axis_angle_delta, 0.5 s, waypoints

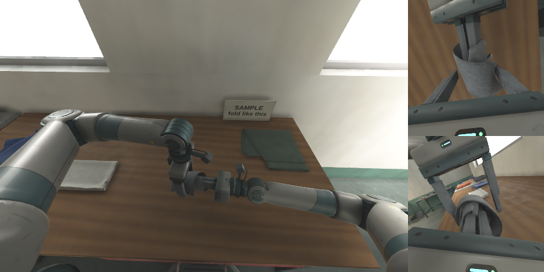R 414 80 912, 16 98 -7, 86 -17 -49, 4. L 414 81 899, 0 0 -100, -99 15 0, 97. Base. Head 2 46. Camera 135 2 1445, 69 2 -72, 4 -100 0

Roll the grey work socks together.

right position: 0.0 0.0 0.0; rotation: -0.29 0.95 -0.12 0.1; gripper: 0.0
left position: -0.4 0.0 0.0; rotation: -0.86 -0.47 -0.18 0.2; gripper: 9.1
base: -0.1 0.0 0.0
head: 0.2 0.0
